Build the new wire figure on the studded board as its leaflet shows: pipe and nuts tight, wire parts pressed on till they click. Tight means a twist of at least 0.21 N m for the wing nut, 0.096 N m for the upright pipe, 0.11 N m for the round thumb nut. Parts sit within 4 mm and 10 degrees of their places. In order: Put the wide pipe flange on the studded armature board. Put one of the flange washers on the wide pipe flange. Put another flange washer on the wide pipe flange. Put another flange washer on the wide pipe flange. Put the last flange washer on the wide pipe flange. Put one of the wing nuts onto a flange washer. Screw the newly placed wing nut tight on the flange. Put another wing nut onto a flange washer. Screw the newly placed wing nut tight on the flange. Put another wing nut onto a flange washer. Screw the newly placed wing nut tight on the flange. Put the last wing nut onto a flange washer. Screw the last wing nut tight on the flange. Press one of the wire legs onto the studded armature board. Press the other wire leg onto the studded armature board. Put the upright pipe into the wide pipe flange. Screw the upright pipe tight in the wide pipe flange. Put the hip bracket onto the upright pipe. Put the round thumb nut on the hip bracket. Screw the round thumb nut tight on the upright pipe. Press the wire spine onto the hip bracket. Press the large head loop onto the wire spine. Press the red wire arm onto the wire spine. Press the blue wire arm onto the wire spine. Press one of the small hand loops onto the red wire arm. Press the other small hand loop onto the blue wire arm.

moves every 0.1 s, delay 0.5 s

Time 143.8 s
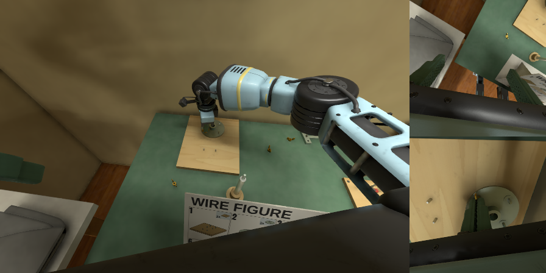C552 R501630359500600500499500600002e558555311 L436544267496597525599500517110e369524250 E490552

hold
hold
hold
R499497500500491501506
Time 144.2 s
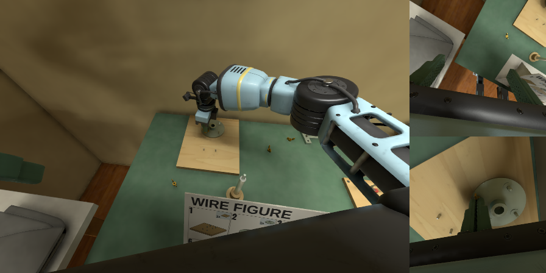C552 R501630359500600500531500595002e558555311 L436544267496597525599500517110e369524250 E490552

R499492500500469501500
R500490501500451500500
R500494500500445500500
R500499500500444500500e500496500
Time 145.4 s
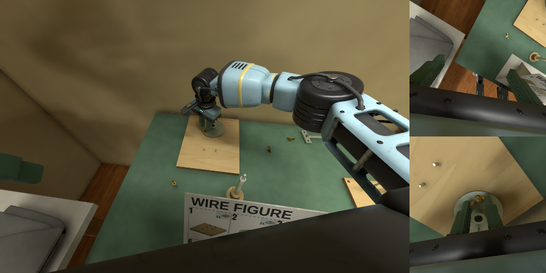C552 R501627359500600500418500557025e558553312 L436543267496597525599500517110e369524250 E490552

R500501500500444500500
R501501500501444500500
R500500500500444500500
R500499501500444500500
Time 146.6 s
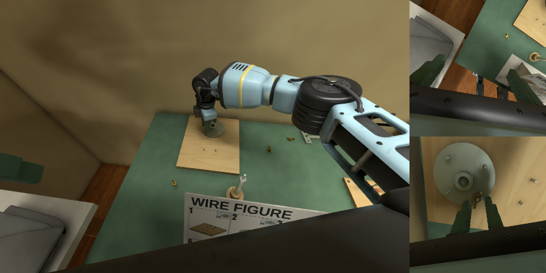C552 R501627359500600500540500408025e559555311 L436543267496597525599500517110e369524250 E490552

R500500500500443500500
R500501500500450500500
R500502500500466500500
R500503500500482500500
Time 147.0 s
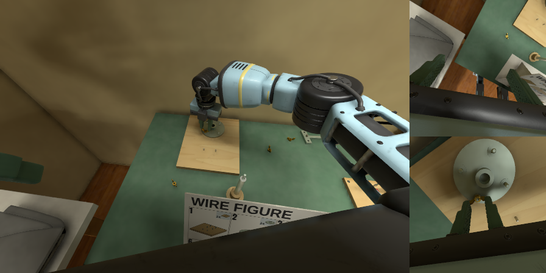C552 R501627359500600500596500471025e559554311 L436543267496597525599500517110e369524250 E490552

R500506500500493500500
R500507500500498500475
hold
hold
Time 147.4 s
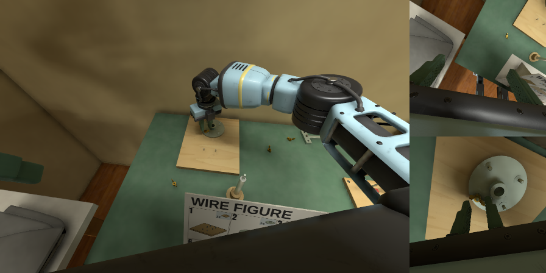C552 R501627359500600500586500551025e559555311 L436543267496597525599500517110e369524250 E490552

hold
R500500500500509500500
R500501500500531500500
R500501500500549500500
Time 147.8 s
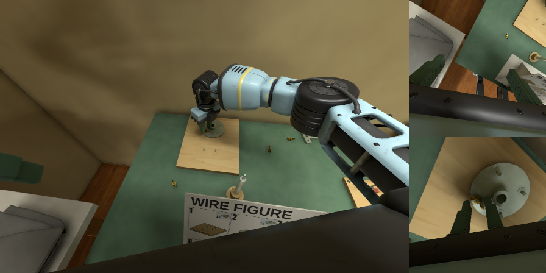C552 R501629359500600500576500565018e558556311 L436543267496597525599500517110e369524250 E490552

R500501500500556500500
R500501500500557500500
R500501500500556500500
R501502500500551500500e499497501
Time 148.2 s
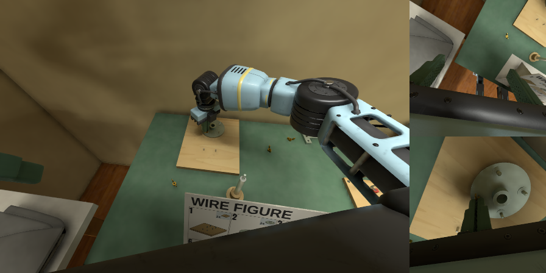C552 R501629359500600500580500560002e558556311 L436543267496597525599500517110e369524250 E490552

R501501500500540500500
R501502500500530500500
R501502500499526500500
R501502500499525500500
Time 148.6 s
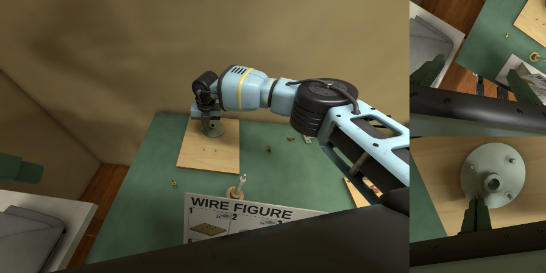C552 R500629359500600500599500485002e558556311 L436543267496597525599500517110e369524250 E490552

R501502500500526500500
R501501500500526500500
R501501500499526500500
R501501500499526500500
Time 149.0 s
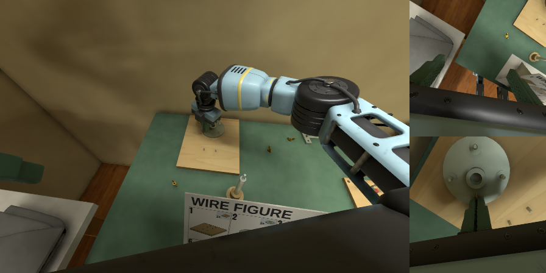C552 R500629359500600500571500429002e558555311 L436544267496597525599500517110e369524250 E490552

R501501500500526500500
R501501500500523500500
R501501500500516500500
R501501500499511500500
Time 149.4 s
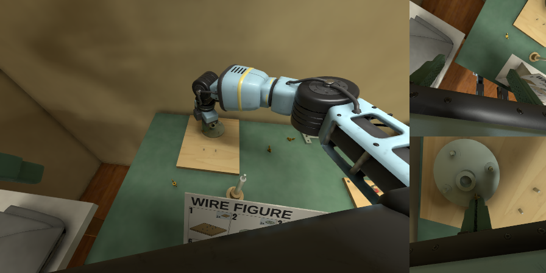C552 R500629359500600500538500408002e558556311 L436544267496597525599500517110e369524250 E490552

R501501500499510500500
R500500500500500500500
hold
hold
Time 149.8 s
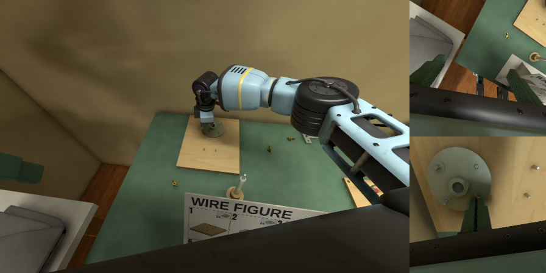C552 R500629359500600500502500400002e558556311 L436543267496597525599500517110e369524250 E490552

hold
hold
R500500500500499500515
hold
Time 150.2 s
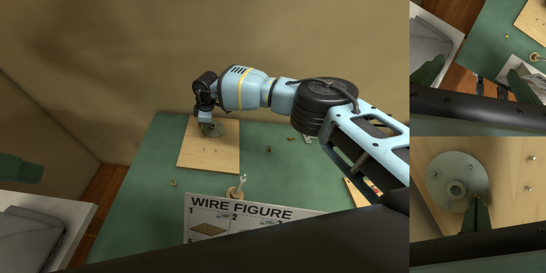C552 R500629359500600500493500400002e558556311 L436543267496597525599500517110e369524250 E490552

hold
R500500500
hold
R500497500
R500492500
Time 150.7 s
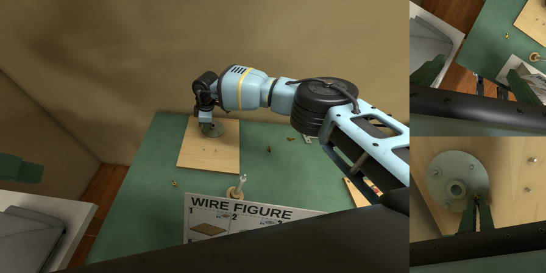C552 R500629359500600500494500400015e558556311 L436543267496597525599500517110e369524250 E490552

R506486500
R515481499
R529480498500501500500
R542483498500502500503
R549489498500502500500
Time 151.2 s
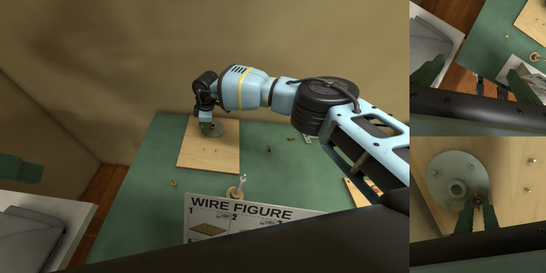C552 R500629359500600500495500400017e558556311 L436543267496597525599500517110e369524249 E490552

R551493497499502500500
R552496497499502500500
R552498497500502500500
R553499497500502499500
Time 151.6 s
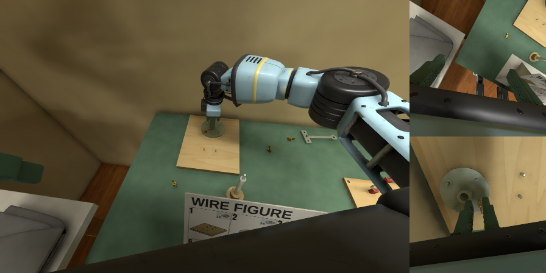C552 R510621358500600500493500400018e567551312 L436544267496597525599500517110e369524249 E490552

R552501497499502499503e537495483
R552503497499502500500e535496482
R552504497500502500500
R552506497500502500500
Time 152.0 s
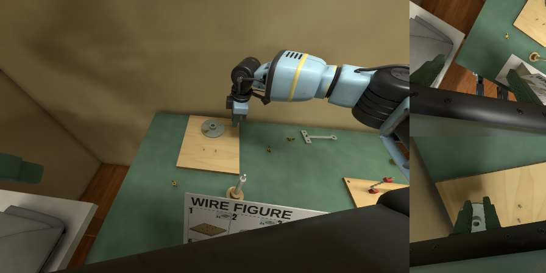C552 R533618357499600500490500400020e588548308 L436543267496597525599500517110e369524249 E490552

R551508497500503500500
R551510497
R550513497500502500503
R547518498500502500500
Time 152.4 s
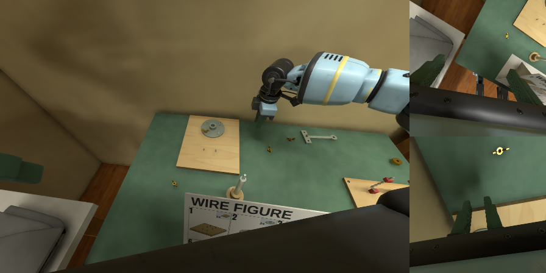C552 R556618355500600500487500401023e605547301 L436543267496597525599500517110e369524249 E490552

R540522498500502499500
R528521499e506504493
R514516499e501502499
R504509500
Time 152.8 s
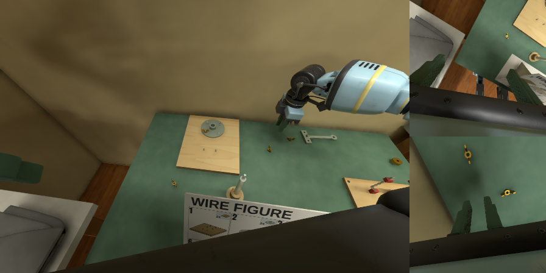C552 R578622353499600500484500401023e617548292 L436543267496597525599500517110e369524249 E490552

hold
hold
R500500500
R500501499500499500500
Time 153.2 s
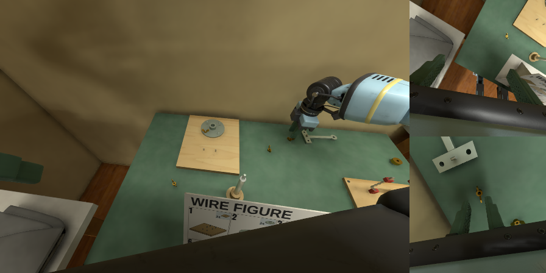C552 R594631353500600500482500402026e623551286 L436543267496597525599500517110e369524249 E490552

R500502497500497500500
R500503496500497500500
R500505497
R500506499500499500500
R500506500
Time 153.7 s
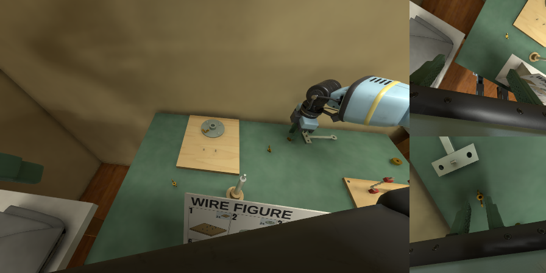C552 R594632353500600500482500402026e623551286 L436543267496597525599500517110e369524250 E490552

R500506500
R500506500
R500505500
R500505500
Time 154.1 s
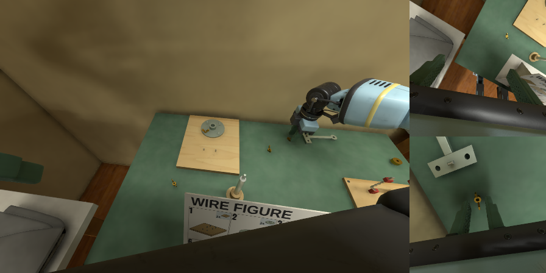C552 R594635351500600500485500401026e623552286 L436543267496597525599500517110e369524250 E490552

R500505500
R500505500
R500504500
R500504500
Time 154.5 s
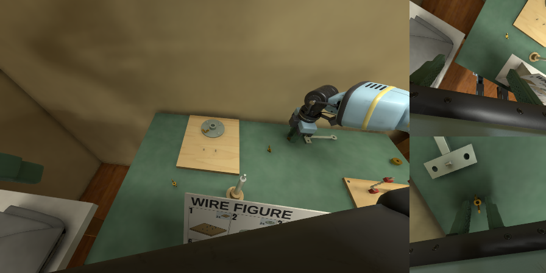C552 R594637351500600500486500401026e623553286 L436543267496597525599500517110e369524250 E490552

R500504500
R500500500
hold
hold
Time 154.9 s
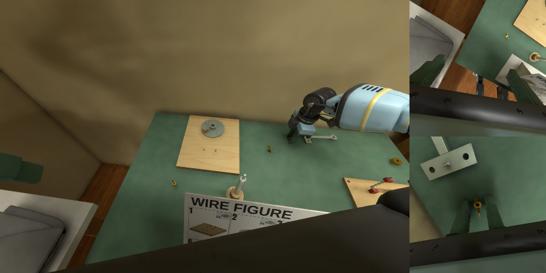C552 R594639351500600500486500401026e622554286 L436543267496597525599500517110e369524250 E490552

hold
hold
hold
hold
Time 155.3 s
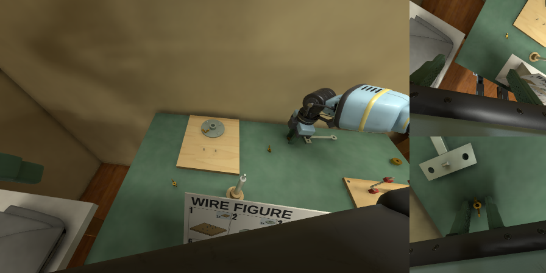C552 R594639351500600500486500401026e622554286 L436543267496597525599500517110e369524250 E490552

R500499500500500500474
hold
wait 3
R500497500
R499493500
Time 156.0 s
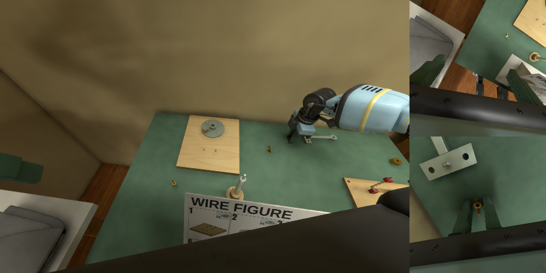C552 R594639351500600500486500401014e622554286 L436543267496597525599500517110e369524250 E490552

R493484501500499500500
R485477501500497500500
R473475502500494500500
R461478502499491500500
R454481503499490500500
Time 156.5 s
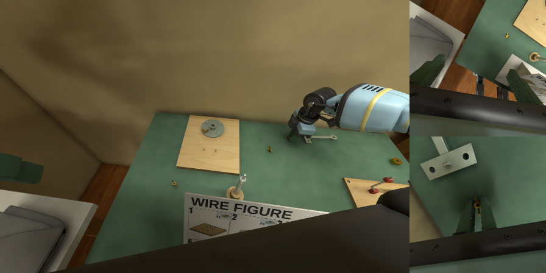C552 R594638351500600500486500401012e622554286 L436543267496597525599500517110e369524249 E490552

R452486503500491500500
R452489503500491500500e477495519
R452491503500490500500e474495520
R451493503500490500500e471498519
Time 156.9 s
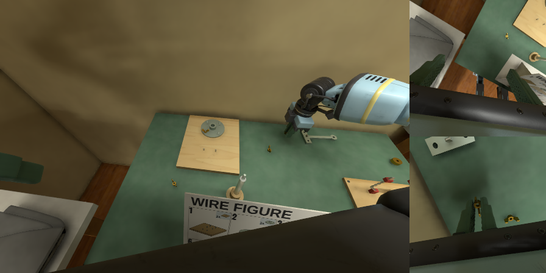C552 R585629352500600501492501400012e622551287 L436543267496597525599500517110e369524250 E490552

R451496503500491501500e470500518
R451498503500491501500
R451500503500491500500
R451501504500491500500
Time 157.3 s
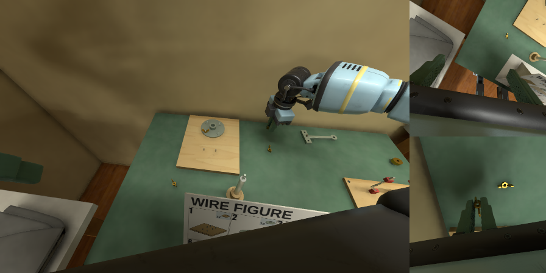C552 R564622353500600500507500400012e613549295 L436543267496597525599500517110e369524250 E490552

R452505503500491500500
R455509503500491500500
R461512502501493500500
R475513501501495501500
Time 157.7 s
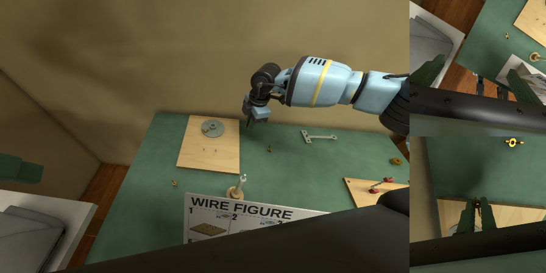C552 R542621355500600500522500402012e599549303 L436543267496597525599500517110e369524250 E490552

R488512501
R496508501
R499503500500500500500
hold
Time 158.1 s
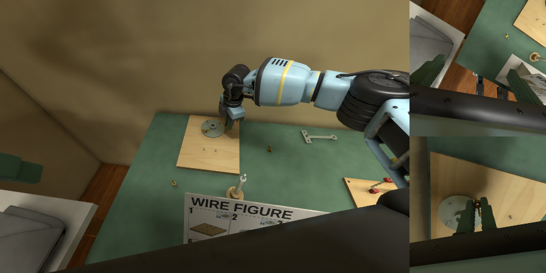C552 R522624357500600499535499406012e582551310 L436543267496597525599500517110e369524250 E490552

hold
R499500500
R497500499
R495501499
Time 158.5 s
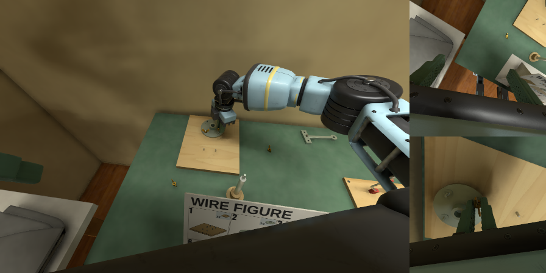C552 R516628357500600500537500407012e575554311 L436543267496597525599500517110e369524250 E490552

R495501499
R498502499
R500503500
R500503500
R500503500
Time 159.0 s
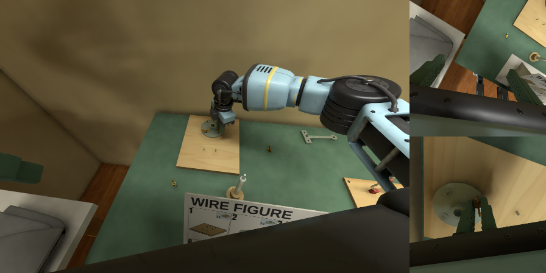C552 R516628357500600500538500407012e575554311 L436543267496597525599500517110e369524250 E490552

R500504500
R500506500
R500505500
R500503500
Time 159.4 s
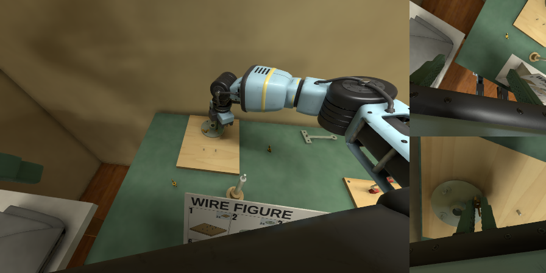C552 R515629356500600500538500407012e574555311 L436543267496597525599500517110e369524250 E490552

R500502500
R500503500
hold
R500500500
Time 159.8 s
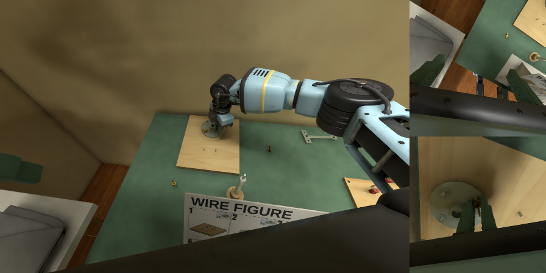C552 R515631356500600500538500407012e573556311 L436543267496597525599500517110e369524250 E490552

hold
hold
hold
hold
hold
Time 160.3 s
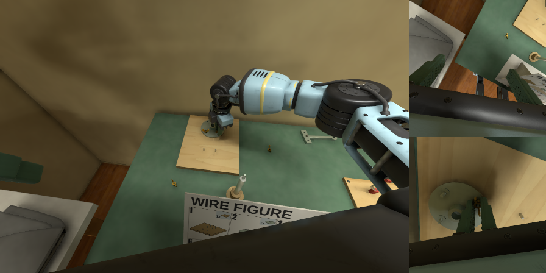C552 R515632357500600500538500407012e573557311 L436543267496597526599500517110e369524250 E490552

R500500500500523500500
R500500500500546500500
R500500500500554500500
R500500500500555500500
R500500500499554500500
R500500500499554500500
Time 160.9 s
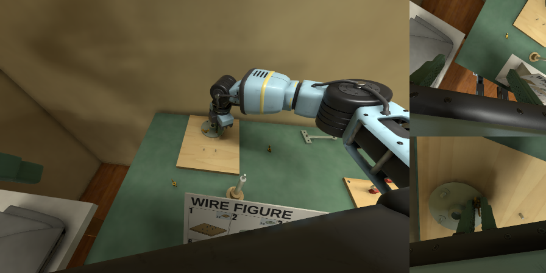C552 R515632357500600500533500406012e573556311 L436543267496597525599500517110e369524250 E490552

R500500500500555500500
R500500500500555500500e499498501
R500500500499555500500
R500500500499555500500
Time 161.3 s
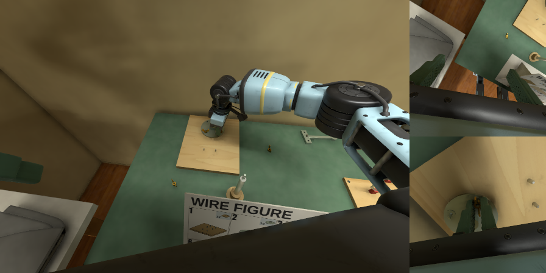C552 R515632357500600500454500411012e573557310 L436543267496597525599500517110e369524250 E490552

R500500500500555500500
R500500500500555500500
R500500500499555500500
R500500500499555500500
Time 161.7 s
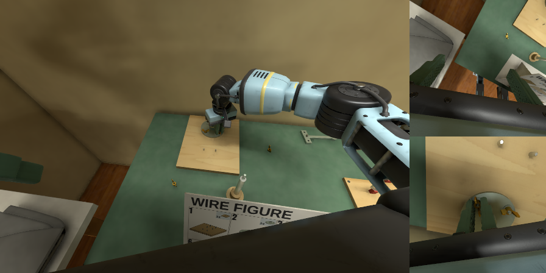C552 R515632357500600500403500475012e573557310 L436543267496597525599500517110e369524250 E490552

R499500500500555500500
R499500500500554499500
R499500500499555500500e499499500
R499500500499551500500
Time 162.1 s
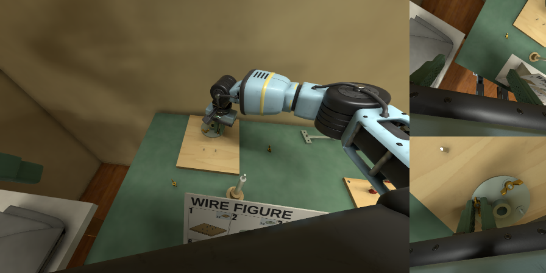C552 R515632357500600500417500555012e573558310 L436543267496597525599500517110e369524249 E490552

R499500500500531500500
R499500500500511500500
hold
hold
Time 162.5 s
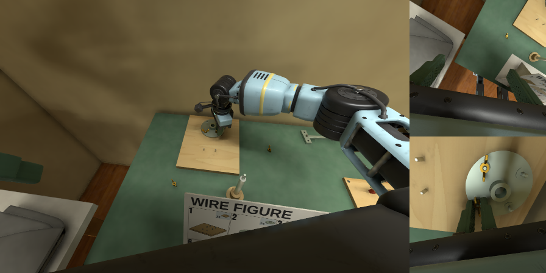C552 R515632357500600500485500599012e573559310 L436543267496597525599500517110e369524250 E490552

R499500500500500500510
R499500500500500500507
hold
hold
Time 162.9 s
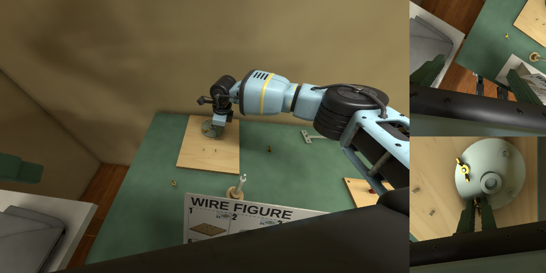C552 R515632357500600500524500597012e573559310 L436543267496597525599500517110e369524250 E490552

R501499500500499500500
R501489500500492500500
R501480500500484500506
R501485500500474500500
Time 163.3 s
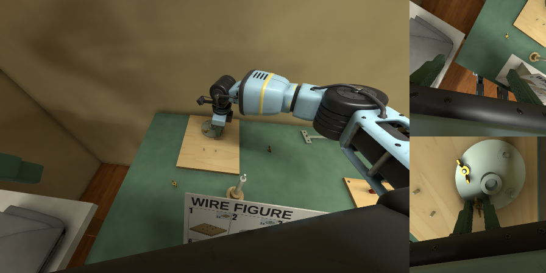C552 R515632357500600500524500597019e573559310 L436543267496597525599500517110e369524250 E490552

R501495500500465500500
R500500500500456500500
R500501500500448500500
R500501500500445500500
R500500500500445501500
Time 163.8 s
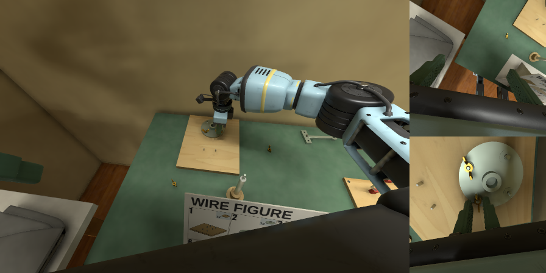C552 R515627357500600500512500599023e574557310 L436543267496597525599500517110e369524249 E490552

R500500500500444501500e500496501
R500500500500444500500
R499500500501444500500
R500500500501444500500
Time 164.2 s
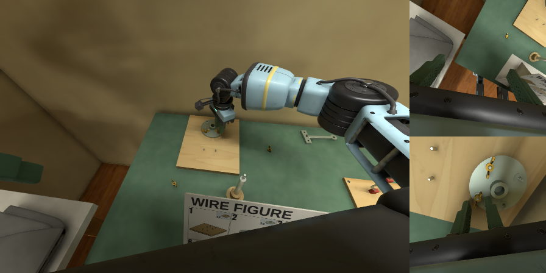C552 R515626357500600500449500586025e574556310 L436543267496597525599500517110e369524249 E490552

R501500500500445500500
R500500500500444500500
R499500500500444500500
R500500500500444500500
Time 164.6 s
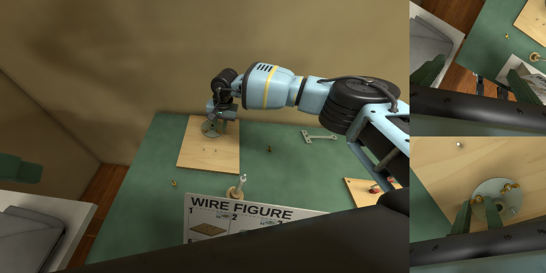C552 R515626356500600499402500519025e574555311 L436543267496597525599500517110e369524250 E490552

R500500500500445501500
R500500500500445501500
R500500500500444500500e500496500
R500500500500444500500
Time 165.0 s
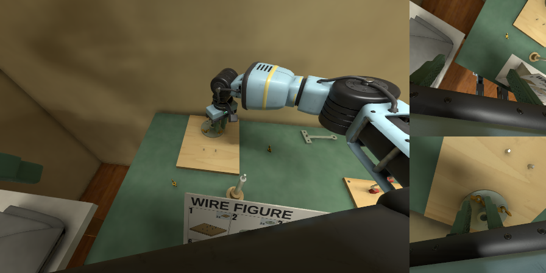C552 R515626356500600500421500438025e574555311 L436543267496597525599500517110e369524250 E490552

R500499500500445500500
R500500500500445500500
R500500500500444500500
R500500500500444500500
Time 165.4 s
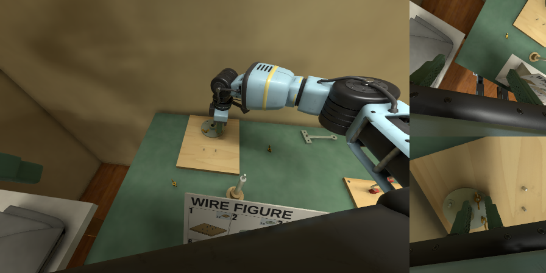C552 R515626356500600500495500400025e574555311 L436543267496597525599500517110e369524250 E490552

R500500500500445501500
R500500500500445501500
R500500500500444500500
R500500500501447500500e499496501
